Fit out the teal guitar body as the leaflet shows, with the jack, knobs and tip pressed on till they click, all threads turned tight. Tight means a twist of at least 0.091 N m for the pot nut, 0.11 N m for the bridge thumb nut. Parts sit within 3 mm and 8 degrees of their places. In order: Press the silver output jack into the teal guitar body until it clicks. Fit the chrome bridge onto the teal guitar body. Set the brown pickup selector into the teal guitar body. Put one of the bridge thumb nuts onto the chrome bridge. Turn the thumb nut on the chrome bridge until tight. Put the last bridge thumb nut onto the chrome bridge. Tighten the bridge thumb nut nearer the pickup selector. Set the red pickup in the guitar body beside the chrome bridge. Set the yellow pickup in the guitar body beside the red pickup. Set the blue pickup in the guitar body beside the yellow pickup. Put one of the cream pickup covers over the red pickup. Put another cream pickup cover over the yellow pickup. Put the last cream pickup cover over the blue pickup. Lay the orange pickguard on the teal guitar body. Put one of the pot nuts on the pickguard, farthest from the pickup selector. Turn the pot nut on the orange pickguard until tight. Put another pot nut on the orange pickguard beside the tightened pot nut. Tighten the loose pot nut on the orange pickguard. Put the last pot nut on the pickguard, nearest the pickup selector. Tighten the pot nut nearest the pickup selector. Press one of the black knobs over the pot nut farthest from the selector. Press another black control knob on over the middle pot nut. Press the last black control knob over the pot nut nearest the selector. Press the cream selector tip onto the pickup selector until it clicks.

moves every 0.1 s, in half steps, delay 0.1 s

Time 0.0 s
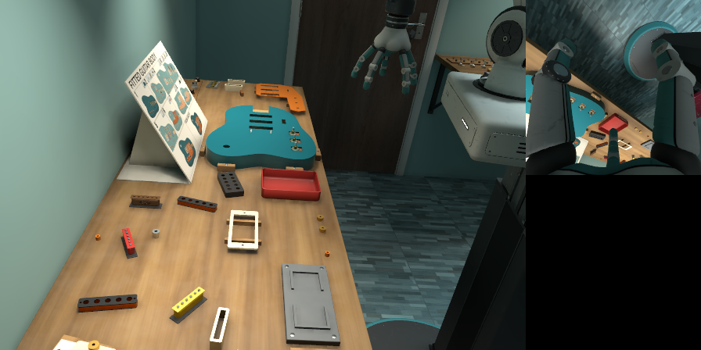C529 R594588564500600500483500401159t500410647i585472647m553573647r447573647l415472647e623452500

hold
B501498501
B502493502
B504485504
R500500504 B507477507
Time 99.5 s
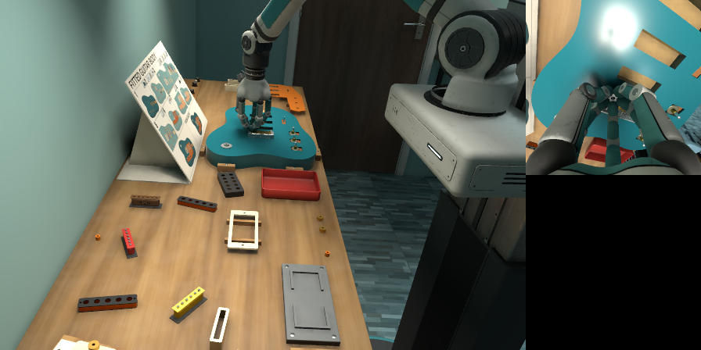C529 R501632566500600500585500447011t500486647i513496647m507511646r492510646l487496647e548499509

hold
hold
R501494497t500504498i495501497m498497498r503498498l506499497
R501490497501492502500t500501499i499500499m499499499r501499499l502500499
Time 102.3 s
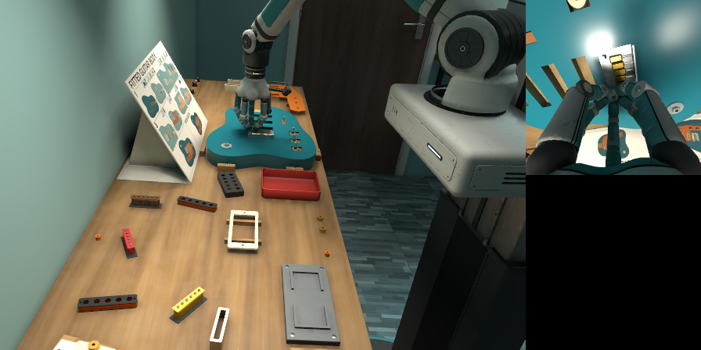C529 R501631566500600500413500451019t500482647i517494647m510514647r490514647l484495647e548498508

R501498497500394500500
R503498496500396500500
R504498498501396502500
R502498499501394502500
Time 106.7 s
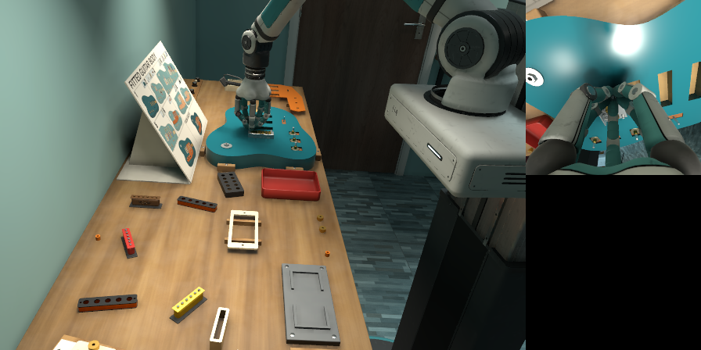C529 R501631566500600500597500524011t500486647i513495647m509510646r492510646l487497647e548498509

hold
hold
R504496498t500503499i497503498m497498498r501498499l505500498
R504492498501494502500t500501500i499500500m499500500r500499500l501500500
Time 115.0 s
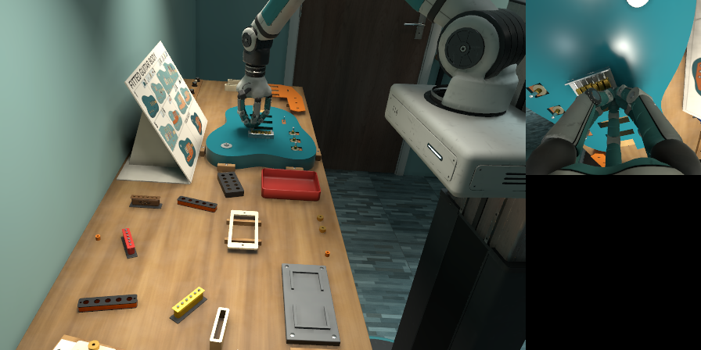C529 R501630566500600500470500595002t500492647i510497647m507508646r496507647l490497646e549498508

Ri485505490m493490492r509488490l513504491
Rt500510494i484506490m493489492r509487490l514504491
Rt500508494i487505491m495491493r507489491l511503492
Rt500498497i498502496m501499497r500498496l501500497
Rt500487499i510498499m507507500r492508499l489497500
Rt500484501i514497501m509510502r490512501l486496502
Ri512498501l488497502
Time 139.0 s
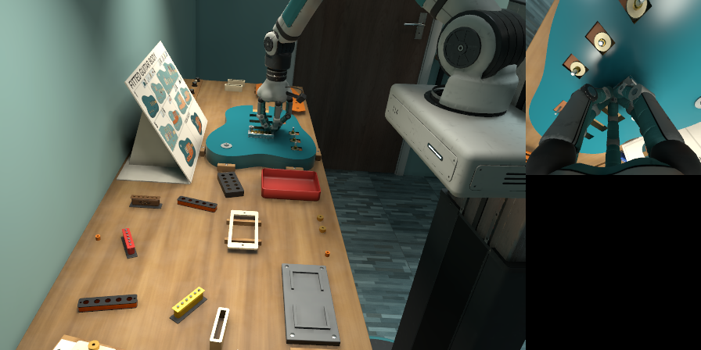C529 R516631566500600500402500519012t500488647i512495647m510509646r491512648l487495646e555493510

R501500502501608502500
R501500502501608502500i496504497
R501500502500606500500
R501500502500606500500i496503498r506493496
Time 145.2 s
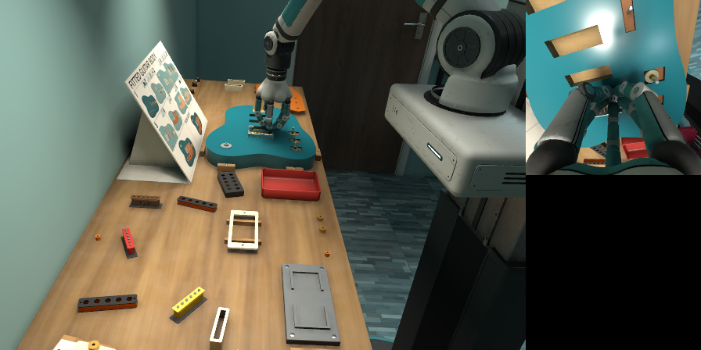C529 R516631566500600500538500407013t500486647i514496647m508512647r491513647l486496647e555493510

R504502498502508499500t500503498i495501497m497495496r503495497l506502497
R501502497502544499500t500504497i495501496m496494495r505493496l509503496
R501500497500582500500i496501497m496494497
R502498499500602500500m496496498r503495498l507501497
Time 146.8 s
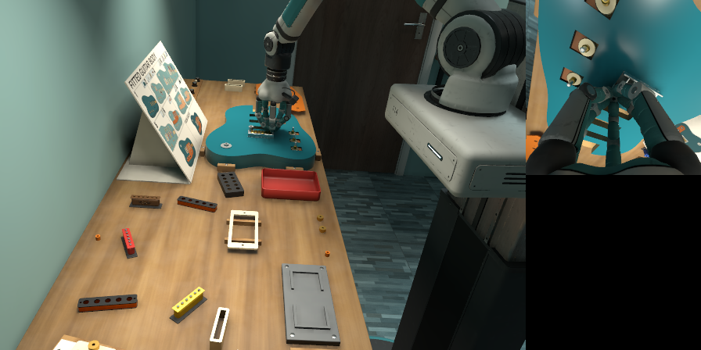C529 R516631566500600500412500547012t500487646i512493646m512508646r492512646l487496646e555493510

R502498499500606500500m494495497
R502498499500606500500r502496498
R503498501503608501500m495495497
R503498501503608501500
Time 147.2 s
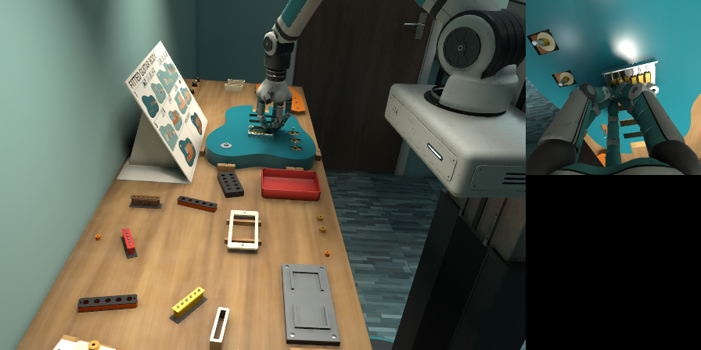C529 R516631566500600500479501598012t500487646i512494646m512508647r492511646l487496646e555493510

R498500501501606502500i495507497l504500499
R500500500500606500500
R503500501500606500500m494494496r503498499
R503500501500606500500
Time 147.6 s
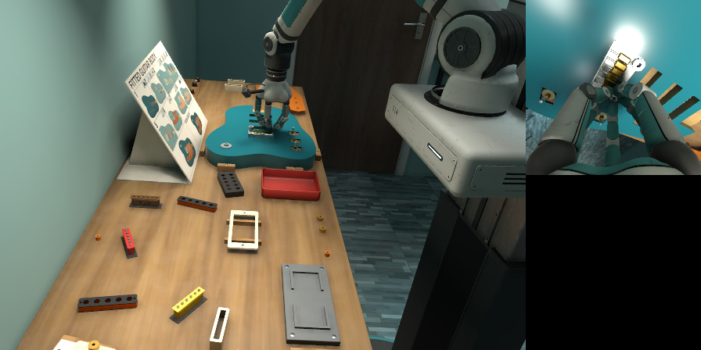C529 R516631566500600500546500589012t500487646i513494646m512508647r491510646l487495647e555493510

R503500501501606502500
R503500501501606502500
R503500501500606500500
R502500499500606500500i494506496m494495496r503498498l508495496
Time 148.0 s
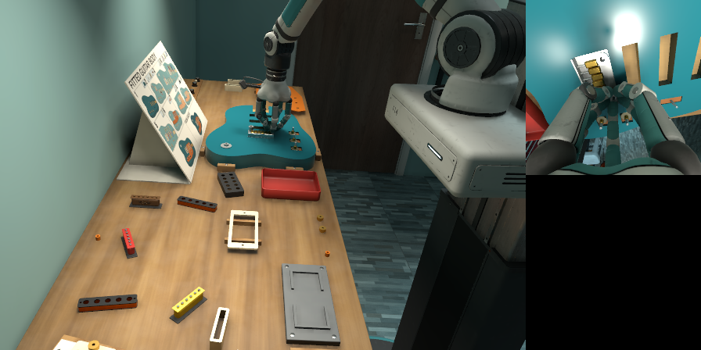C529 R516631566500600500595500531012t500487646i513494646m511508646r491511646l485499647e555493510

R502498499502608499500i495506497m495497497r503495497l508492497
R502500499502608499500
R502500499501596502500i495503497m496496497r501497498
R502500499501558502500
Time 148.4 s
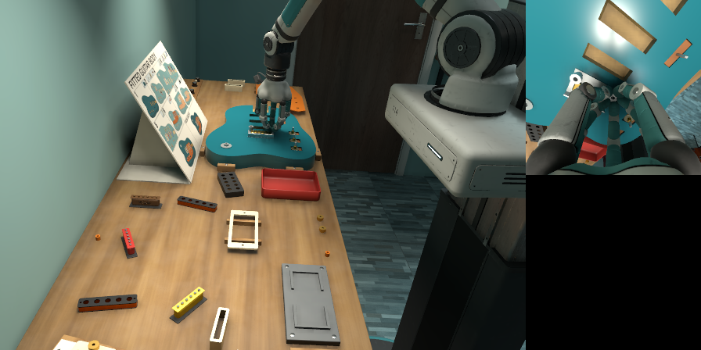C529 R516631566500600500589500455012t500486647i513496646m510508646r492512646l486498646e555493510

R502500499500522500500i493502496r503497498l506496498
hold
hold
R502494499t500504498i496501498m498497498r502498499l504498499
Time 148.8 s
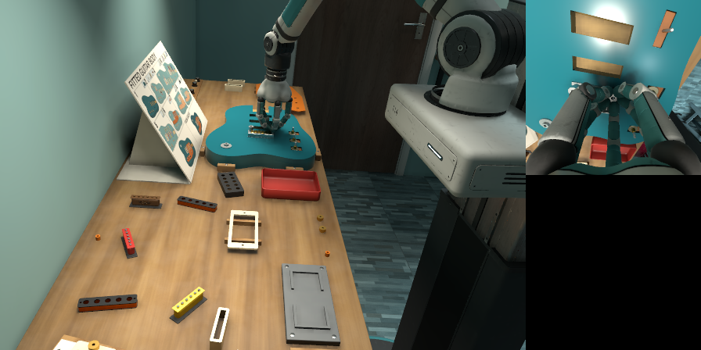C529 R516631566500600500574500433012t500486647i513495646m510508646r493512646l486498646e555493510

R502492499500492500500t500501500i499500500m499499500r500499500l501499500
R502492499500456500500t500499500i501500500m500501500r499500500l500500499
R502494499502416499500
R501496497500396500500t500499499i501500499m501500499r500501499l499500499
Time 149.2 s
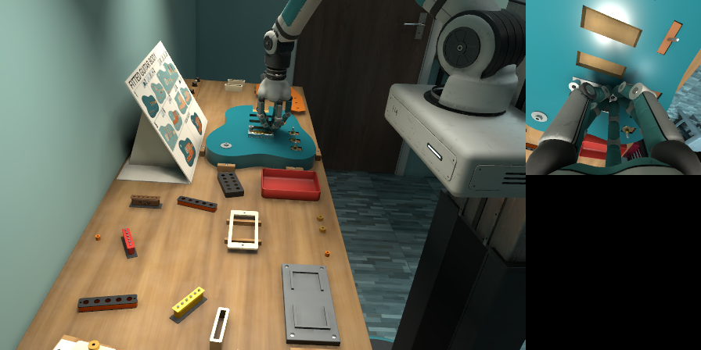C529 R516631566500600500587500450014t500485647i513495646m510510647r492513647l485497647e555493510

R503498496500394500500t500498500i502500500m501501500r499502500
R504500498500394500500t500497500m502502500r499502500l498500500
R502498499500394500500i502500500m501503500l498499500
R502498499500394500500t500499500i502500501m500503500r499500500l499498501
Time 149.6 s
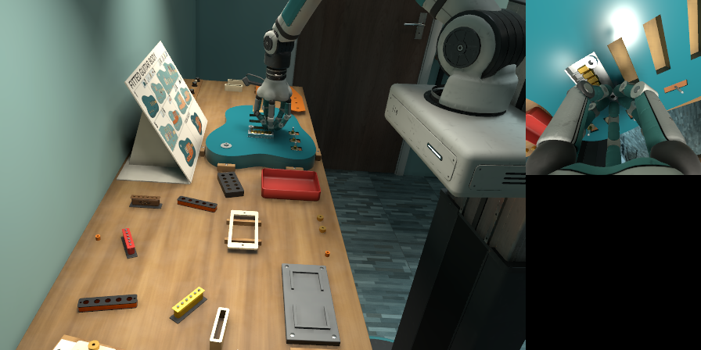C529 R516631566501600500597499526017t500483647i515495646m511511646r491514646l484497646e555492510

R502498499500394500500m499503500
R502498499500394500500
R502498499500394500500
R501498497500394500500
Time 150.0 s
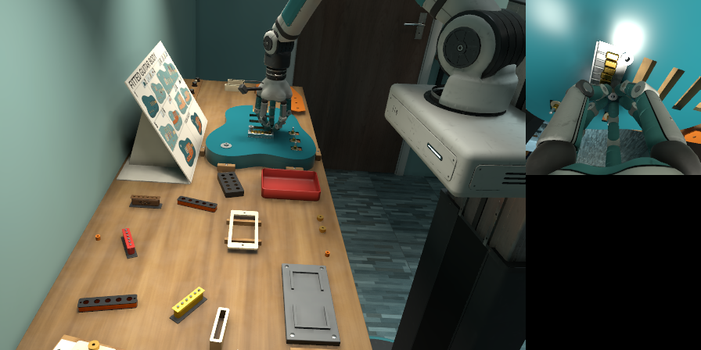C529 R516631566500600500550499586019t500482647i516495647m511514646r490514646l483495647e555492510

R501498497500394500500
R502498499500394500500
R504498498500394500500
R504498498500394500500
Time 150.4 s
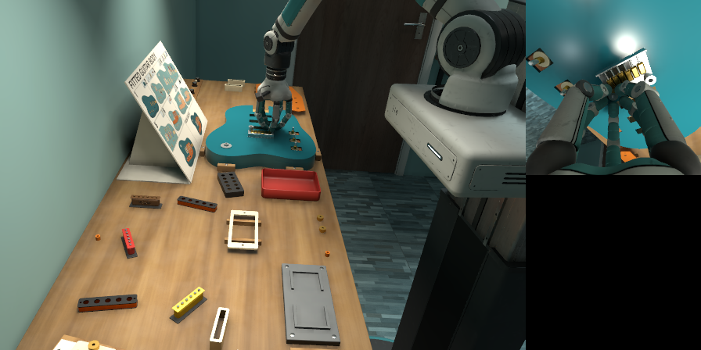C529 R516631566500600501466500594019t500482647i516495647m511514646r490514646l483495647e555492510

R501498497500394500500
R501498497499396498500
R502498499499394498500
R502498499500394500500
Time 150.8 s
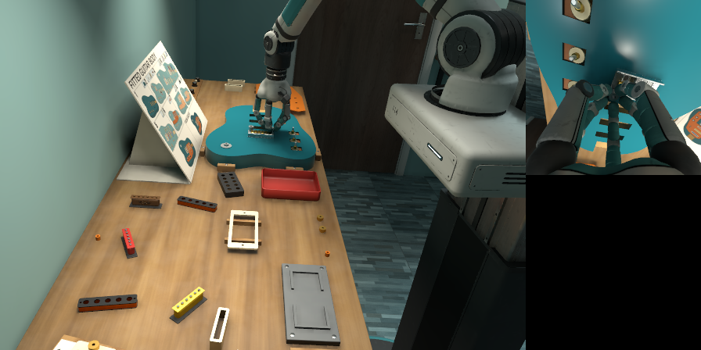C529 R516631566500600500414500552019t500482647i516495647m511514646r490514646l483495647e555492510

R502498499500394500500
R501498497500394500500
R501498497500394500500
R502498499500394500500
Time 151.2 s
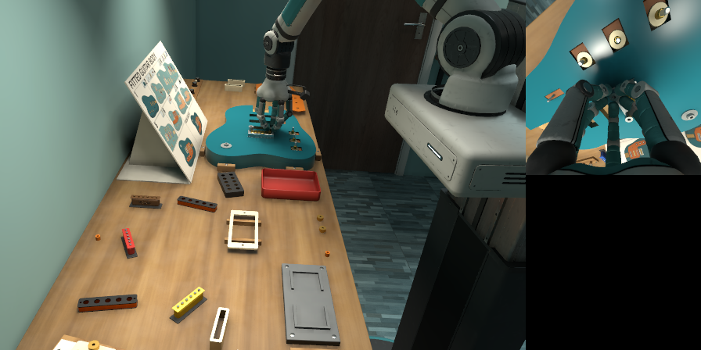C529 R516631566500600500406500467019t500482647i516495647m511514646r490514646l483495647e555493510

R502498499500394500500
R504498498500394500500
R504498498500394500500
R502498499500394500500
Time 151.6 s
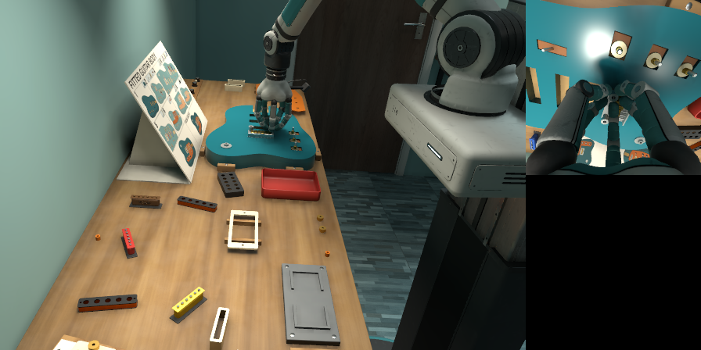C529 R516631566500600500448500415019t500482647i516495647m511514646r490514646l483495647e555493510

R501500497500394500500
R501502497501394502500
R502502499501404502500
R502498499500442500500
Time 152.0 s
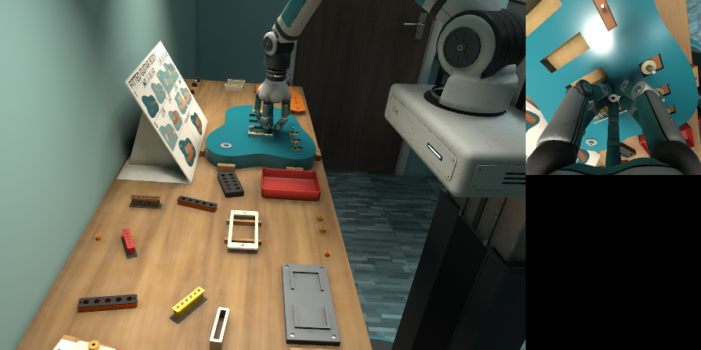C529 R516631566500600500530500405019t500482647i516495647m511514646r490513646l483495647e555493510

hold
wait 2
Ri499500500l501500500
R504500498t500504500i496501500m498498500r502497500l504501500
Rt500505500i495502500m497497500l506502500
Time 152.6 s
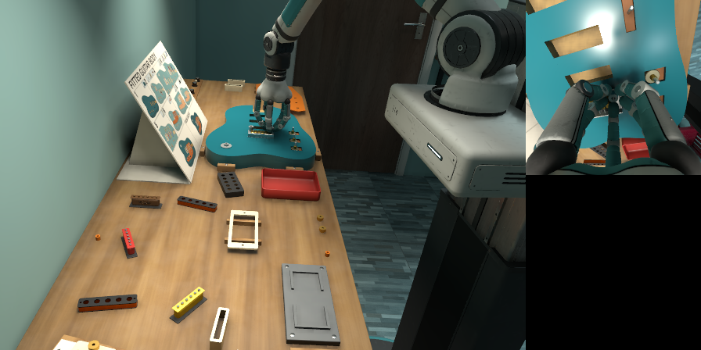C529 R516631566500600500538500407019t500483647i516495647m511514646r490514646l484495647e555493510

R502502499t500505500i494502499m497497500r502497500
R502502499t500500499i494502499m497496500r500501500l501500499
Rt500503498i495501497m498497498r502497498l506502497
R502502499500506500500t500508496i489503494m494491494r506491495l513504493
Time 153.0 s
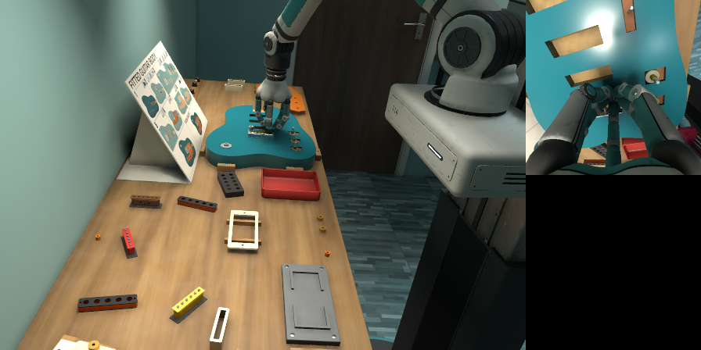C529 R516631566500600500538500407014t500486647i513496648m509512647r491512647l486496648e555493510

R501502497500542500500t500513493i484505489m491487489r510486490l519506488
R501502497500582500500t500513493i482506488m489485489r511485489l520506487
R502502499501602502500m489486489r509485490
R502500499502606499500r507484490
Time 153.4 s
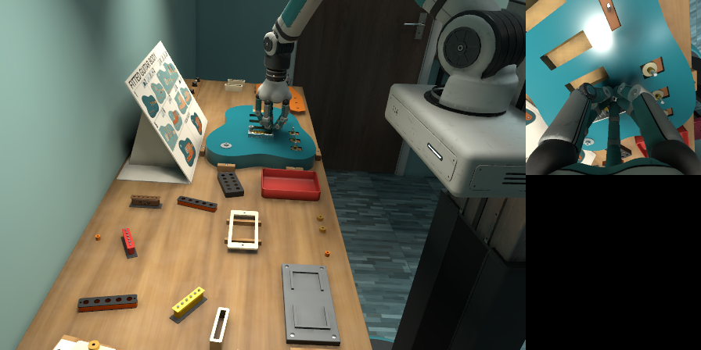C529 R516632566500600500500500400011t500487646i511495647m508510646r494512645l488497647e555493510

R502500499500606500500i483508488l520504488
R502500499500606500500r505483490l520503488
R502500499500606500500
R502500499500606500500i484510488m485490489r504482490l520502488
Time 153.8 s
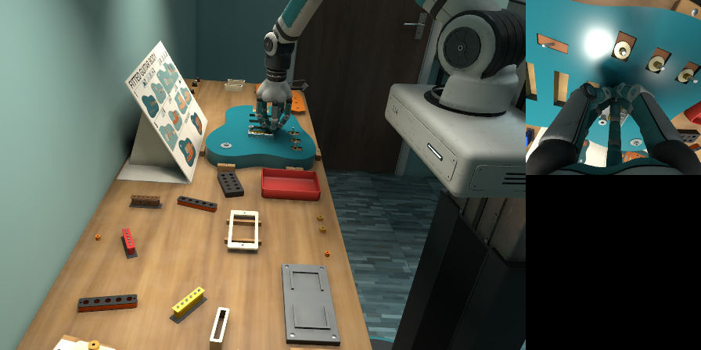C529 R516632566500600500437500422011t500488646i510495646m510509646r495513645l487498647e555493510

R502500499501606502500m484492490l520501488
R500500500501606502500
R500500500500606500500
R501500502500606500500i483506489r509485490l519507488
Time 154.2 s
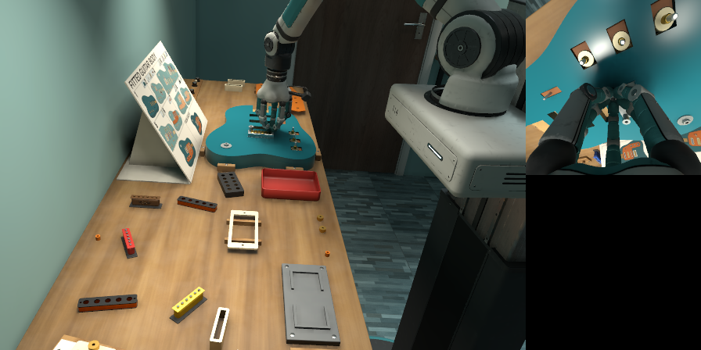C529 R516632566500600500401500488010t500488646i511498646m508510645r491510646l488494647e555493510

R501500502500606500500i484509488r511486489l517511488
R501500502500606500500m489488491r512486489l515512489
R501500502501606502500t500510494i487513490m490486490l515512489
R501500502501606502500
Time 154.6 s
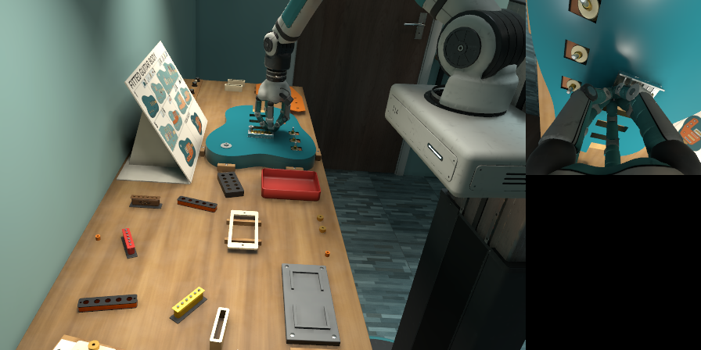C529 R516632566500600500420500561011t500489645i508493645m507512646r490510646l490493646e555493510

R501500502500606500500i489513491m488486489l515511489
R499500503500606500500
R502500504500606500500t500509495i489515491m486487489
R502500504501606502500
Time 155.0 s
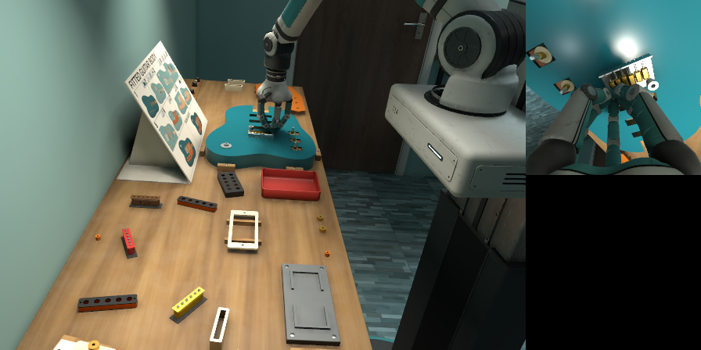C529 R516632566500600500495500600011t500489645i508493645m510510646r492512646l489496646e555493510

R502502504501606502500i490517491m484489489r507482489l516507489
R504504503500606500500i491514492r506480488l517504490
R503508501500606500500t500504497i488506492m492492493r505489493l514502491
R504508500500604500500t500505497m491491493r506489493l515502491
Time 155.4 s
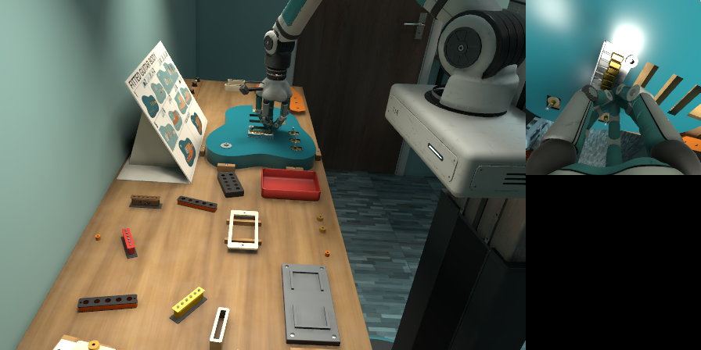C529 R516631566499600500558500581003t500493643i508495645m508507644r495510644l490500645e555492510

R504510500500572500500t500506496i486507491m490491492r506488492l517502490
R503510501499532498500i485507490m490490492
Rt500495503i501502502m500505503r495502503l498497502
Ri498503502
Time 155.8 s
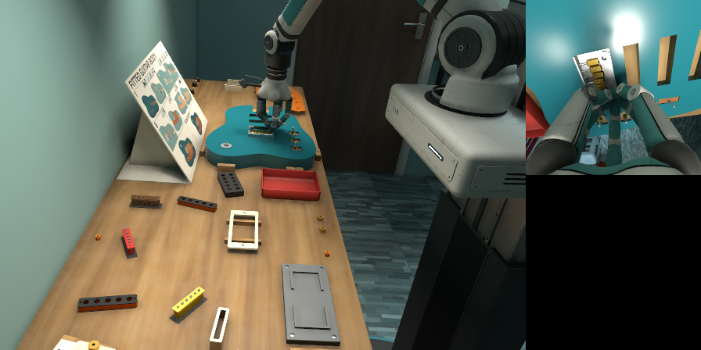C529 R516630566500600500591500542004t500492644i509495645m508506644r497510644l491500645e555492510

R500500500i500502500m499504502r496501502l500497501
Rt500501499i492504494m495495496r503493496l507500497
hold
Rt500503499i491503495r504493496l508501496
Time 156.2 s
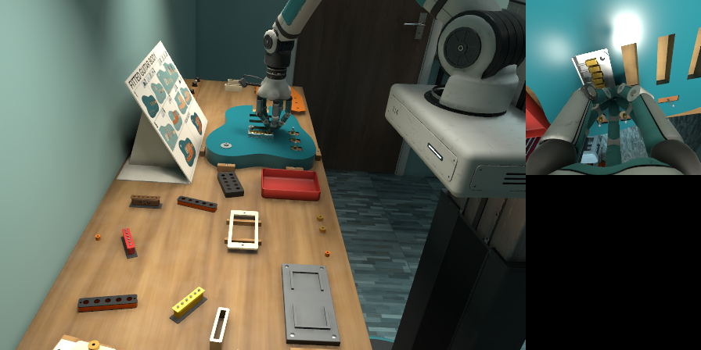C529 R516630566500600500591500542007t500491645i511496647m507509645r493511646l490499646e555492510

hold
R502498499
Rt500502499
hold
hold
R502498499i493503496r504494497
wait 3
Rr504494496l506502496
Rt500500499i495503496m498497498r503496497l504501497
Rt500495500i501501498m501502499r500500498l498499499
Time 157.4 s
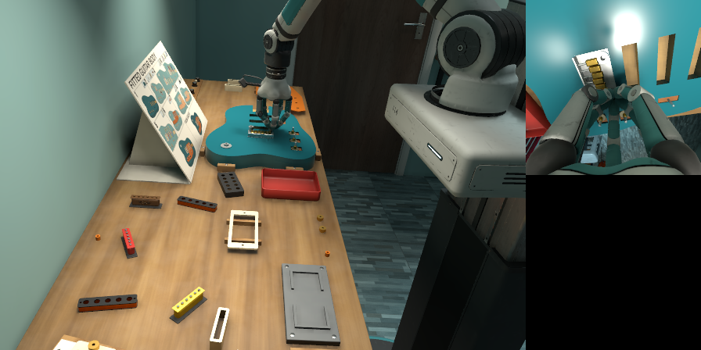C529 R516630566500600500591500542005t500491645i511496647m507508645r494510646l490498646e555492510

Rt500490501i508499500m504507501r496505500l491497501
Rt500489502i509498501m505507502r496506501l490497502
Rt500493502i507498501m504506502
Rr498503501
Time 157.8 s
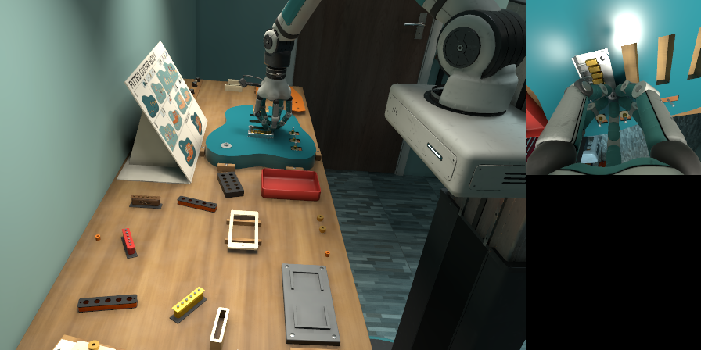C529 R516630566500600500591500542020t500481646i518495647m511514646r491514646l482495647e555492510

R503494496l499499500
R503488496r499500500
R502480499t500501500i499500500r499500500l501499500
R502474499r499500500
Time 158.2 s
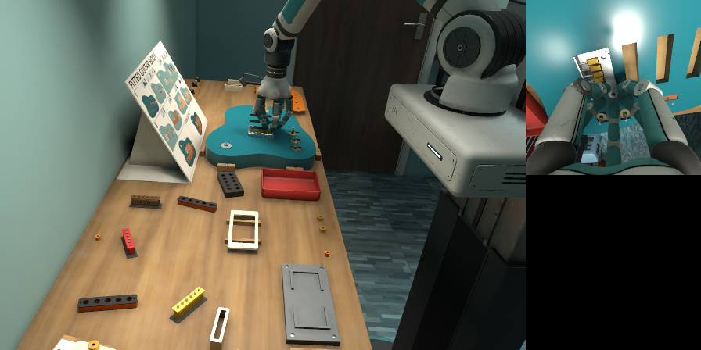C529 R516629566500600500591500542025t500479647i520494647m512516647r489516647l480494647e556491509

R504478498l501500500
hold
hold
hold
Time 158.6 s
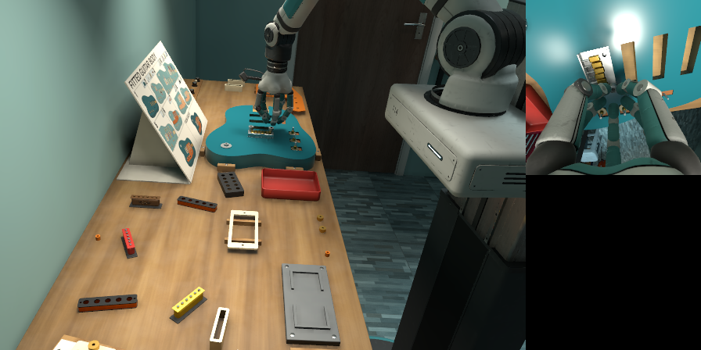C529 R516625566500600500591500542024t500480647i519494647m512516647r489516647l481494647e556489508

hold
Rt500495502i506497502m502504502r497504502l494498502
Rt500477506i530490507m513518506r486518506l478493506
Rt500456506i564479500m528538506r472538506l443481503
Rt500444500i577475486m534547500r468544501l418473484
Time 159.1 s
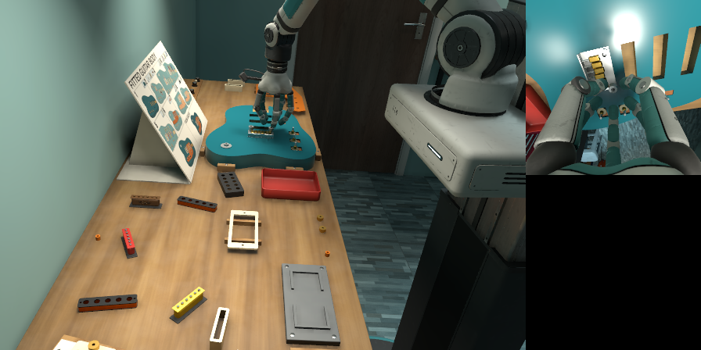C529 R516626566500600500591500542051t500466651i536488652m519527651r481526651l468490652e556489508

Rt500456495i562480478m529539494r471539494
Rt500471493i531490484
Ri512496491m507510495l486496490
Ri508497493l492497493
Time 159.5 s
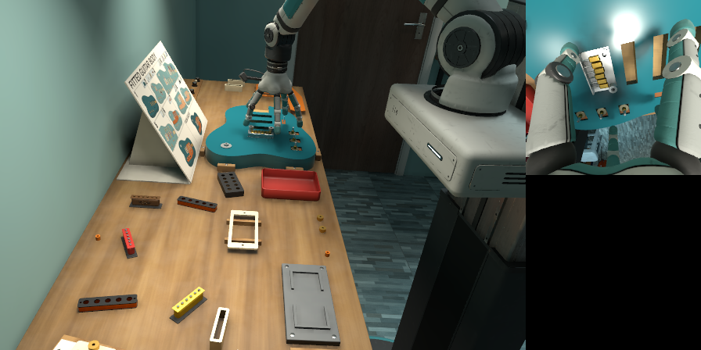C529 R516626566500600500591500542159t500410647i606466635m552571648r448571648l393465634e556489508

Rt500501499r499502499l494498495
R495498487501498502500t500506500m498498500r502498500
R486498471501494502500t500509500m496495500r504495500
R472496445500478500500t500510500m494492500r506492500
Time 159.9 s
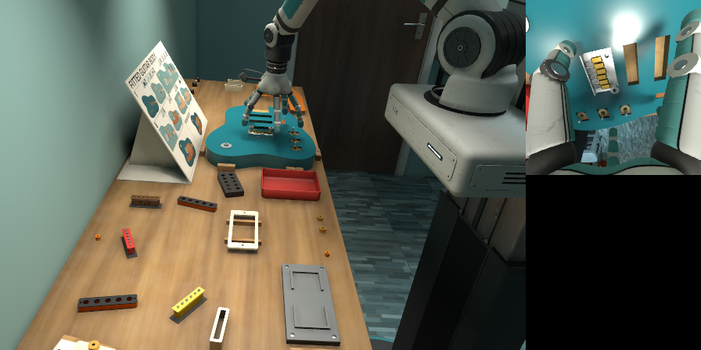C529 R515626564500600500590500544156t500415647i612463630m550570647r449569647l388463630e556488507

R458496423500458500500t500510500m494492500r506492499
R448498405500438500500t500508500m494492500r506492499
R446500397500424500500t500506500m494492500r506492500
R447498399500418500500t500505500m494491500r506492500
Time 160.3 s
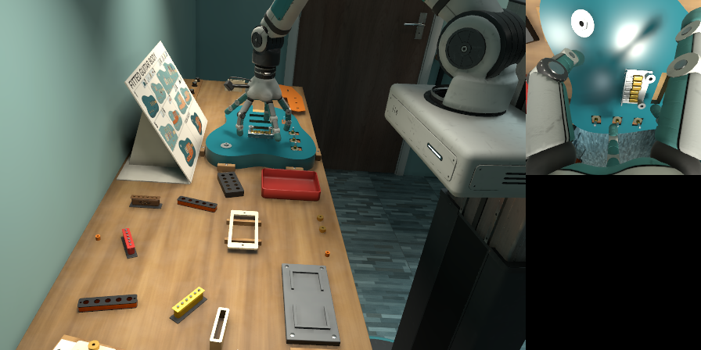C529 R506626548500600500570500572133t500426647i612463629m544560647r456560647l387463629e551485501

R451498406500416500500t500505500m494491500r506492500
R454498411500414500500t500506500m494491500r506491500
R456498415500414500500t500507500m494491500r507491500
R458498418498414501500t500508500m493491500r507491500
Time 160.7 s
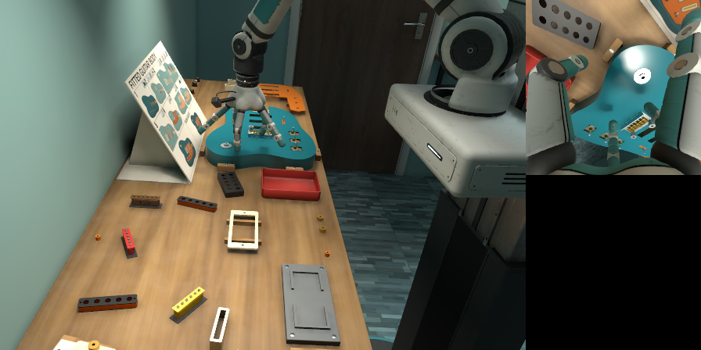C529 R495626528500600501514499599112t500432647i612463629m536550647r464550647l387463629e545482491

R459498420498416501500t500508500m493491500r507491500
R460498422500416500500t500508500m493491500r507491500
R460498422500414500500t500508500m493491500r507490500
R458498423499414498500t500509500m493490500r507490500
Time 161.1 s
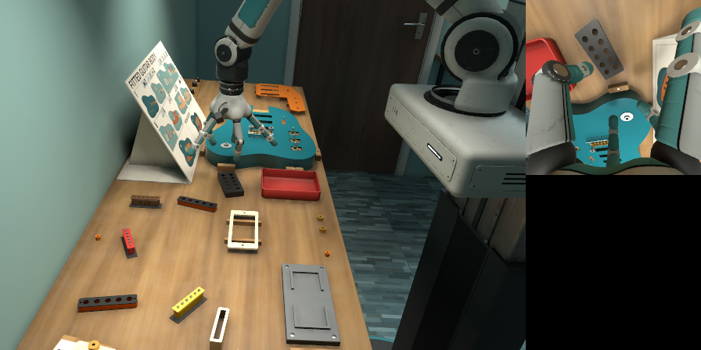C529 R486626511500600501453499588087t500443647i612463629m528539647r472539647l387463629e540481482

R457498421499414498500t500510500m493490500r507490500
R456498419498414501500t500510500m493490500r507491500
R457498417498416501500t500510500m493491500r507491500
R454498411500416500500t500511499m493491499r507490499
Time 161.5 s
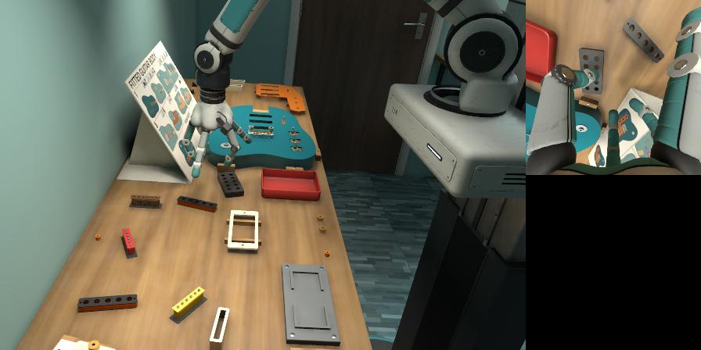C529 R476626494500600501410500543060t500455647i612463629m520528647r480528647l387463629e535482473

R451498406500414500500t500511499m496495499r503495499
R447500399498416501500t500511500m497495500r503495500
R442500395498422501500t500511500m498497500r502497500
R441498393500440500500t500506500m500499500r500499500
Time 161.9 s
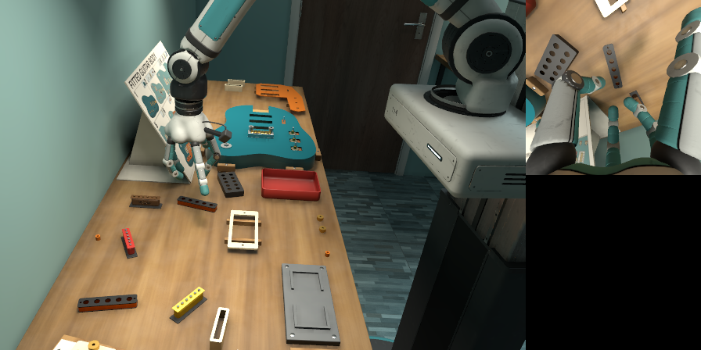C529 R463626470500600501403500475037t500470647i612463629m514520647r486520647l387463629e528485459

R442498390500462500500t500508496i499501501m494492496r506492496l502501502
R442498390498480501500t500501500i500500499m499499500r501499500l500500499
R440502391t500503501i501500499l500500499
R444508398t500506498i499500501m497496498r503497498l501500501
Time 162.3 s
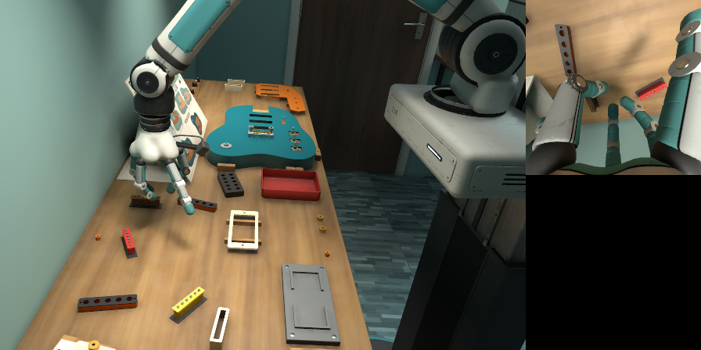C529 R451626447500600501410500457029t500475646i612464630m512517646r488517646l389464630e523491447

R450518409t500499501i501500500m501502501r499502501l499500499
R463528432t500499501m501501501r499501501
R479532461t500498502m503503502r497503502
R492524486m501502500
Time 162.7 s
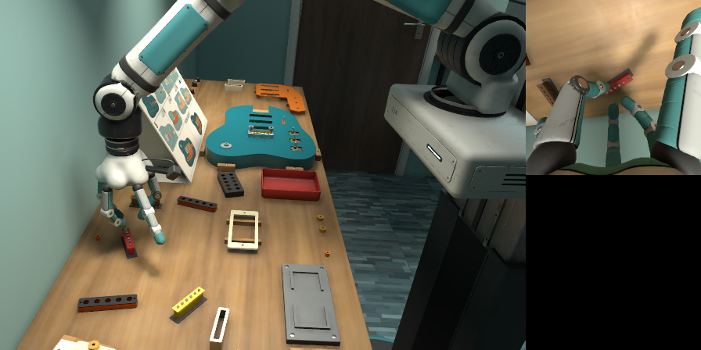C529 R442632432500600501409501458029t500476647i612464630m513518647r487518647l388464629e518501439

Rr499501500
R503500501
hold
hold
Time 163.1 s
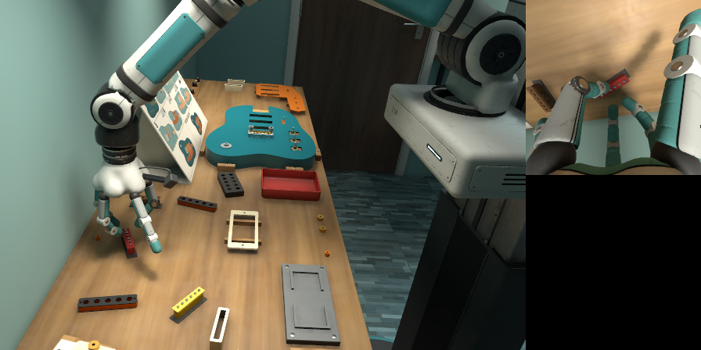C529 R442633431500600500409500458031t500477647i612464630m513519646r486518647l388464629e518502439

hold
hold
R501498506
hold
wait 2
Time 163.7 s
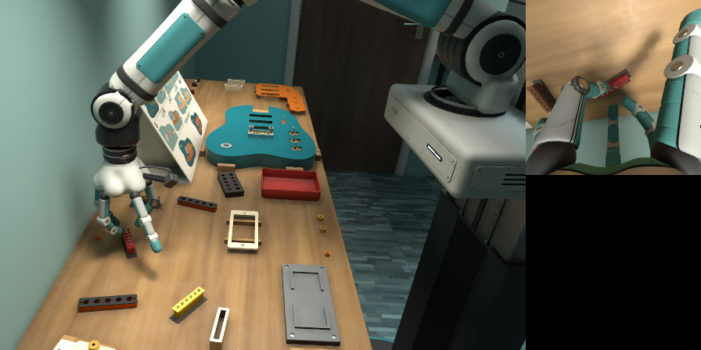C529 R442633431500600500409500458031t500477647i612464630m513519646r486519647l388464629e518502439

R503510501
R501522502
R501530502
R501530502
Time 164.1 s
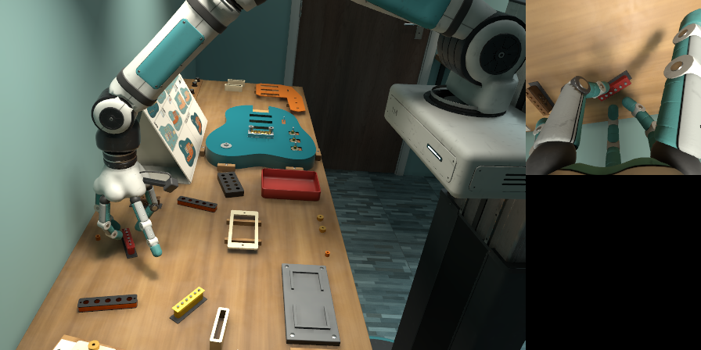C529 R442636431500600500409500458031t500477647i612464630m513519646r486519647l388464629e517504439

R501524502
R503518501
R503508501
hold
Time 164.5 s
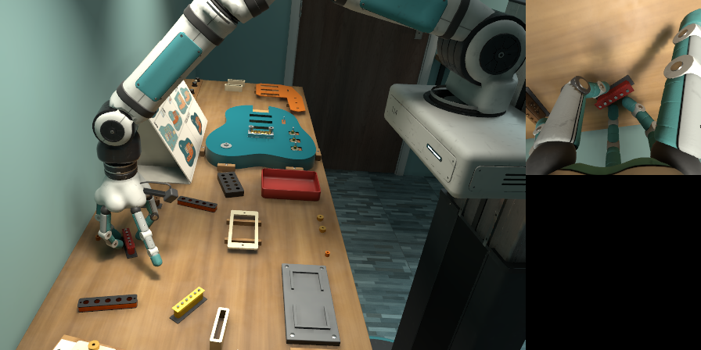C529 R442642431500600500409500458031t500477647i612464630m513519646r486519647l388464629e516508439

hold
Rt500504500m499498500r502497500
Rt500505500m498496500r503496500
Rt500505500r503496500
Rt500505500m497496500r503496500
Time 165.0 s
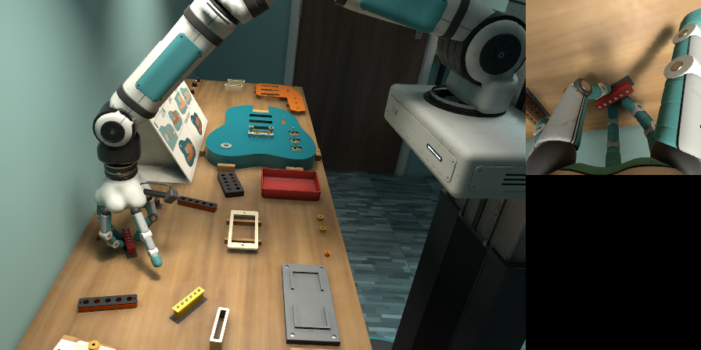C529 R442642431500600500409500458023t500481647i612464630m512516646r489515647l388464629e516508439

Rt500505500m497496500r503496500
Rt500505500m497496500r503496500
Rt500502500m497496500r504495500
Rt500502499m499499499r501498499
